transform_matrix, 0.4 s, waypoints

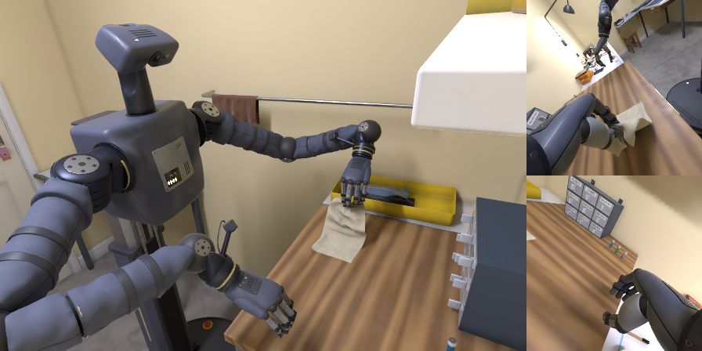R 463 -178 215, 13 16 -98, 99 4 13, 34, tips 15 23 124, 21 71 125, 4 71 125, -12 72 121, -28 74 109. L 531 243 262, -8 -10 -99, 6 99 -11, 0, tips 12 -44 122, 17 -56 126, 4 -57 125, -13 -49 122, -27 -52 109. Base. Camera 670 -590 768, -40 81 -44, 91 41 -8
right matrix: -0.062 0.990 0.125 0.463 0.985 0.041 0.165 -0.178 0.158 0.134 -0.978 0.215; gripper: 0.034; thumb: 0.015 0.023 0.124; index: 0.021 0.071 0.125; middle: 0.004 0.071 0.125; ring: -0.012 0.072 0.121; little: -0.028 0.074 0.109
left matrix: -0.995 0.064 -0.078 0.531 0.072 0.992 -0.103 0.243 0.071 -0.108 -0.992 0.262; gripper: 0.000; thumb: 0.012 -0.044 0.122; index: 0.017 -0.056 0.126; middle: 0.004 -0.057 0.125; ring: -0.013 -0.049 0.122; little: -0.027 -0.052 0.109
base: 0.000 0.000 0.000

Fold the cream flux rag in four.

right matrix: -0.062 0.990 0.125 0.463 0.985 0.041 0.165 -0.178 0.158 0.134 -0.978 0.216
left matrix: -0.998 -0.012 -0.063 0.531 -0.003 0.990 -0.144 0.221 0.064 -0.144 -0.988 0.293; thumb: 0.018 -0.064 0.112; index: 0.020 -0.038 0.119; middle: 0.005 -0.050 0.122
